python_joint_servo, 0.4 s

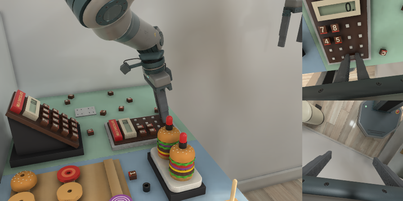R joints 97 -24 144 144 -48 -57 -130, 317 -307 201, 0 0 -100, 0 100 0, 128. L joints 25 62 -70 114 -123 61 123, 353 320 34, -6 -19 -98, 95 -30 0, 17. Torso joints 945. Base. Camera -257 807 460, 74 -52 -43, -58 -81 0
right.servo_j([1.688, -0.410, 2.513, 2.513, -0.832, -0.997, -2.277])
right.gripper.move(0.128)
left.servo_j([0.428, 1.082, -1.214, 1.991, -2.152, 1.063, 2.152])
left.gripper.move(0.017)
torso.move(0.945)
base.move(0.000, 0.000, 0.000)

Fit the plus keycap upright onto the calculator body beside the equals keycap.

left.servo_j([0.433, 1.089, -1.211, 2.010, -2.156, 1.077, 2.165])
left.gripper.move(0.029)
